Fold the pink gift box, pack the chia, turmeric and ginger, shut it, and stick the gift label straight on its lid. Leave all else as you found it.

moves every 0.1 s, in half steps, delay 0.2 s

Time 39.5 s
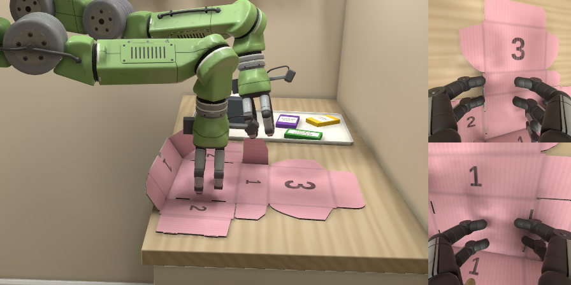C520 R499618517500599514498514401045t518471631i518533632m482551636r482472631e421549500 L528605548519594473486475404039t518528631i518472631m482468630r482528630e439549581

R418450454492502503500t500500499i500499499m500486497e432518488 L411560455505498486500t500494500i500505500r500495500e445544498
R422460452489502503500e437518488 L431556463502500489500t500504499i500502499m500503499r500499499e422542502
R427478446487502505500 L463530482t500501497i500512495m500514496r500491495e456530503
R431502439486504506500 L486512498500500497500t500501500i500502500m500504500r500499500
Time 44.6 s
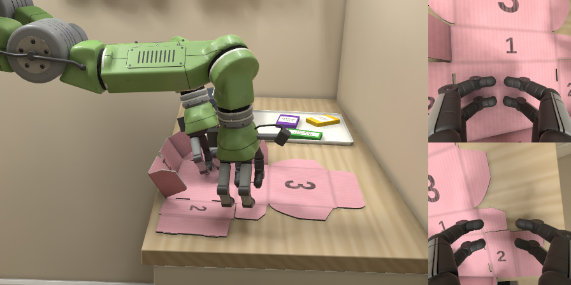C520 R519615489517598513474517405048t518468631i518532630m482532631r482468631e432551489 L505623537531592477484481403012t518514631i518486630m482488629r482514630e414566581

R503500500501502496500 Lm500485511
hold
Lm500485511
R500500500 Lm500484511
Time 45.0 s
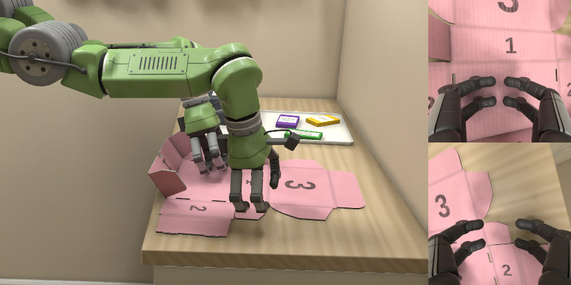C520 R524615488525595518470525408048t518468631i518532630m482532631r482468631e433552487 L505623537531592477484481403012t518514631i518486630m482488629r482514630e414566581

hold
R500508500
R501520501
R500528503 Lm500483510
R500530503
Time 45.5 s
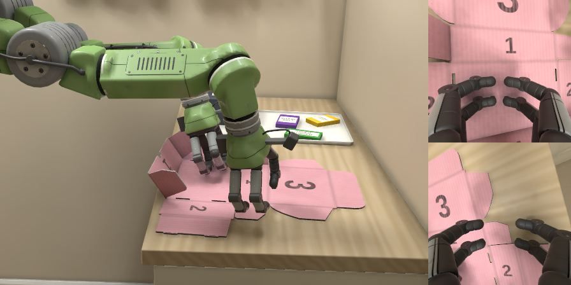C520 R524616489525595518470525408048t518468631i518532630m482532631r482468631e432552488 L504623537531592477484481403012t518514631i518486630m482487630r482514630e414566581

R500530503
R502524507
R503516511 Lm500483510
R502508515
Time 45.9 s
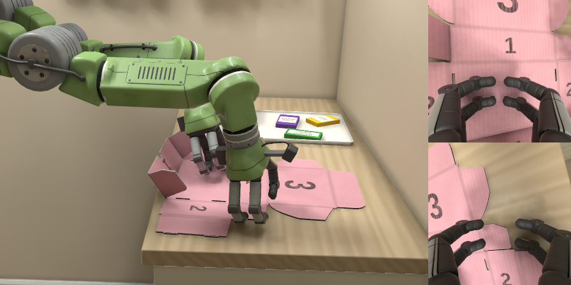C520 R524622489525595518470525408048t518468631i518532630m482532631r482468631e433554488 L504623537531592477484481403012t518514631i518486630m482487630r482514630e414566581

R502504518 Lm500483510
R501504520
R502504518
Rm500497501 Lm500483510
